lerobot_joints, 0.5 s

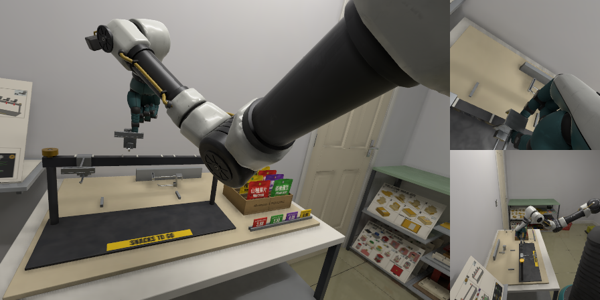R joints 34 40 91 21 -105 41, 482 -512 1118, -9 15 -98, 65 -74 -18, 8, tips 15 31 124, 15 62 125, 7 45 62, -11 43 56, -22 42 51. Torso joints 454. Base. Camera 90 -84 1230, 30 -92 -24, -93 -34 14
{"j1.pos": 34.4, "j2.pos": 40.4, "j3.pos": 90.7, "j4.pos": 20.8, "j5.pos": -104.9, "j6.pos": 41.5, "grip.pos": 9, "thumb_x.pos": 14.6, "thumb_y.pos": 30.6, "thumb_z.pos": 124.1, "index_x.pos": 15.2, "index_y.pos": 62.4, "index_z.pos": 125.4, "middle_x.pos": 6.8, "middle_y.pos": 45.2, "middle_z.pos": 62.3, "ring_x.pos": -10.5, "ring_y.pos": 42.7, "ring_z.pos": 55.8, "little_x.pos": -22.2, "little_y.pos": 41.9, "little_z.pos": 51.1, "t1.pos": 454.4, "forward.pos": 0.0, "left.pos": 0.0, "turn_left.pos": 0.0}

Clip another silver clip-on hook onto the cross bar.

{"j1.pos": 33.9, "j2.pos": 40.8, "j3.pos": 91.9, "j4.pos": 21.3, "j5.pos": -105.3, "j6.pos": 42.2, "grip.pos": 0, "thumb_x.pos": 18.7, "thumb_y.pos": 60.6, "thumb_z.pos": 112.1, "index_x.pos": 21.3, "index_y.pos": 32.7, "index_z.pos": 112.1, "middle_x.pos": 6.8, "middle_y.pos": 45.2, "middle_z.pos": 62.2, "ring_x.pos": -10.7, "ring_y.pos": 42.8, "ring_z.pos": 55.4, "little_x.pos": -21.7, "little_y.pos": 41.9, "little_z.pos": 51.2, "t1.pos": 454.4, "forward.pos": 1.7, "left.pos": -0.4, "turn_left.pos": -0.1}
